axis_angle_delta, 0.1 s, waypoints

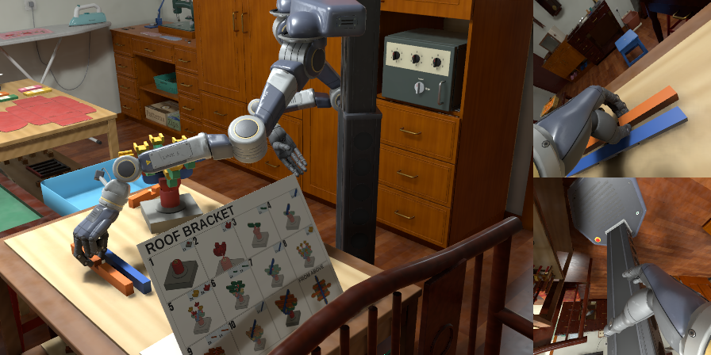R 85 -81 832, -42 90 -13, -31 -27 -91, 96, tips 15 -12 123, 21 106 124, 4 106 125, -13 107 122, -28 104 102. L 628 518 841, 0 0 -100, -77 -64 0, 16, tips 15 -30 124, 24 -61 125, 6 -62 125, -10 -40 65, -22 -39 59. Base. Camera 244 1829 1606, -3 -92 -40, -100 5 -3

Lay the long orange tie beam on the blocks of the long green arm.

right position: 0.0 -0.1 0.0; rotation: 0.30 -0.69 0.66 0.1; thumb: 0.0 0.0 0.0
left position: 0.0 0.0 0.1; gripper: 0.0; thumb: 0.3 -2.5 -0.9; index: -0.2 1.2 -0.5; middle: -0.1 1.1 -0.5; ring: 0.0 0.0 -0.4; little: 0.1 0.0 -0.3
base: 0.0 0.0 0.0
